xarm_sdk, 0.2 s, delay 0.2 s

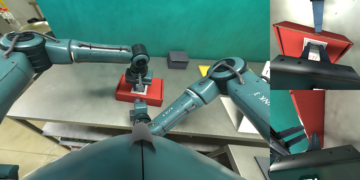R 423 5 44, 92 15 -36, -35 -6 -93, 0. L 477 2 76, 15 -2 -99, 13 99 0, 30. Base. Head 3 49. Camera 106 4 496, 65 3 -76, 5 -100 0
right.set_servo_cartesian([422.5, 5.0, 44.2, -110.8, -0.2, -80.9])
right.set_gripper_position(0)
left.set_servo_cartesian([476.7, 1.6, 76.0, 179.9, 8.6, 172.4])
left.set_gripper_position(232)
base.move(0.0, 0.0, 0.0)
head.move(2.7, 49.2)

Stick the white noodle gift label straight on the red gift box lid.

right.set_servo_cartesian([408.1, -9.3, 78.5, -119.4, 2.3, -81.1])
right.set_gripper_position(298)
left.set_servo_cartesian([483.5, 30.4, 117.8, 179.9, 8.1, 172.4])
left.set_gripper_position(536)
base.move(0.0, -0.1, 0.0)
